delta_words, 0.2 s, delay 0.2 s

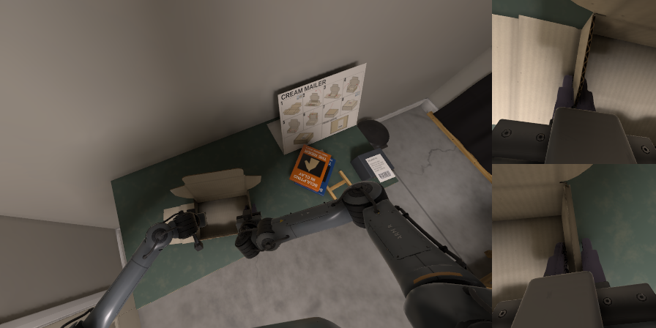R 20 848 140, 6 75 66, 96 -22 16, 23. L -200 868 102, -3 98 21, 98 -1 18, 7. Base. Head -8 68. Camera 885, 0 93 37, 100 0 0

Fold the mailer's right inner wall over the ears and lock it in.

R right 4 down 20 away 1 tipaway 1 cw 1 tipright 2 close 5 L left 2 up 1 near 1 tipaway 0 open 40 B500500500
